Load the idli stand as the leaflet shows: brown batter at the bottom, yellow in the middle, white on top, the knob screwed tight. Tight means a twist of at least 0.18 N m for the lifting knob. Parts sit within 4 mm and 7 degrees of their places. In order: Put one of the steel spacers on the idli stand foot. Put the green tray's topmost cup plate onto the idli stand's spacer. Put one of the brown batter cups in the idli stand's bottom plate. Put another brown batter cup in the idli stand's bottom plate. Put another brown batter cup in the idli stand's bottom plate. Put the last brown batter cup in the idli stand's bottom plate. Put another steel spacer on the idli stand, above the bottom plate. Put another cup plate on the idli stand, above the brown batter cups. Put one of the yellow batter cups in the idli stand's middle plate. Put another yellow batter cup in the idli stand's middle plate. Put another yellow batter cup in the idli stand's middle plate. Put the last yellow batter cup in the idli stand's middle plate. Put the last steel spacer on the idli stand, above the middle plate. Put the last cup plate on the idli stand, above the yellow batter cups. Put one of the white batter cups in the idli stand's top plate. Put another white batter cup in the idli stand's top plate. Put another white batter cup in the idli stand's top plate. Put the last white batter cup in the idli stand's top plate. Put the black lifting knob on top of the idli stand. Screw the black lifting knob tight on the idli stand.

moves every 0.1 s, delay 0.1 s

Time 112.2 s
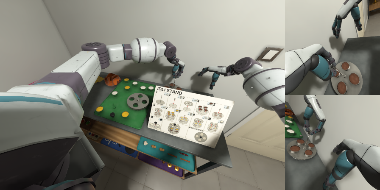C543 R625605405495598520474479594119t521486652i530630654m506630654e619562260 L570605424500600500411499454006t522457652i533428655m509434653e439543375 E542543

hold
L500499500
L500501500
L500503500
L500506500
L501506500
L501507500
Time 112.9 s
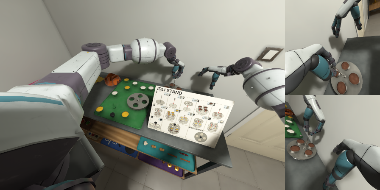C543 R625605405495598520474479594119t521486652i530630654m506630654e619562260 L570606424500600500411499454006t522457652i533428655m509434653e439544375 E542543

L500506500
L499504500
L499503500
hold
hold
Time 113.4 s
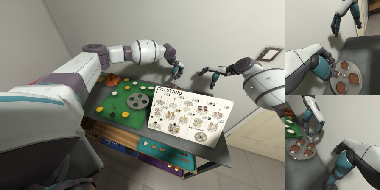C543 R625605405495598520474479594119t521486652i530630654m506630654e619562260 L571608424500600500411500454006t522457652i533428655m509434653e440544375 E542543

hold
L500498500
L500494500e499494500
L500492500
L500492501
L500495500
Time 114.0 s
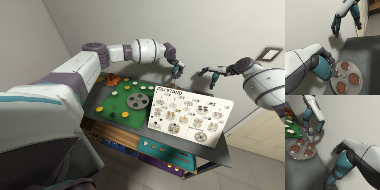C543 R625605405495598520474479594119t521486652i530630654m506630654e619562260 L570606424500600500411500454006t522457652i533428655m509434653e439543375 E542543

hold
L500499500
hold
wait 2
L500501500
L501503501
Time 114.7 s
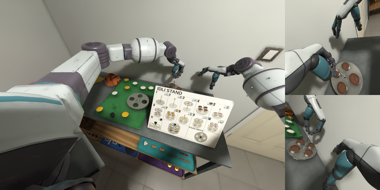C543 R625605405495598520474479594119t521486652i530630654m506630654e619562260 L570605424500600500411499454006t522457652i533428655m509434653e439542375 E542543

L501506501i498512496m500501500
L501506501
L500506500
L500506500
L500507500t502487496
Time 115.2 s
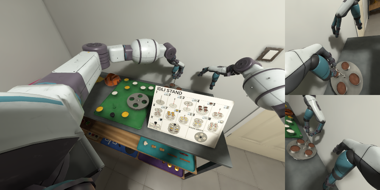C543 R625605405495598520474479594119t521486652i530630654m506630654e619562260 L571607425500600500411499454006t521457652i534428655m509434654e440544375 E542543

L500506500
L500504500t502488497
Li498511496
hold
Lt502489497m500501500
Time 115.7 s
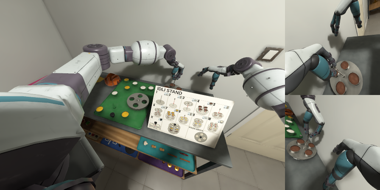C543 R625605405495598520474479594119t521486652i530630654m506630654e619562260 L571610425500600500411499454006t521457653i534428655m509434654e440545375 E542543

hold
Lt502490497i498510496
hold
Lt502491497i498509497m500500499
hold
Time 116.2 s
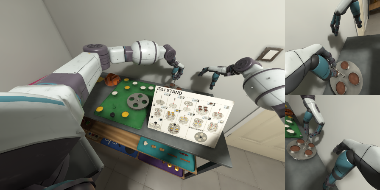C543 R625605405495598520474479594119t521486652i530630654m506630654e619562260 L571610425500600500411499454006t521458653i534428654m509433654e440545375 E542543

L500504500t502490497
L500511500t502488497i498511496m500502500
L500521500t502486496i498512496
L500528500i497512495m500503499e501508499
L500532500t503487496
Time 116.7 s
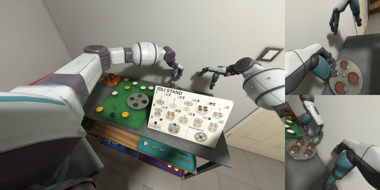C543 R625605405495598520474479594119t521486652i530630654m506630654e619562260 L571614425500600500411499454006t521457653i534428655m509433654e441546375 E542543

L500533500t503488496i497510496m500502499
L499533500
L500529500
L500522500
L500516500t503486496i498512496m500502499
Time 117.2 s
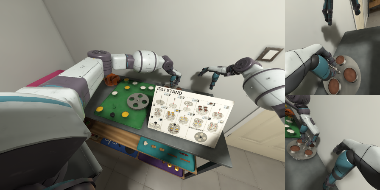C543 R625605405495598520474479594119t521486652i530630654m506630654e619562260 L571630425500600499411499454006t521457652i533428654m509433654e442553374 E542543

L500510500
hold
L500501500
hold
hold
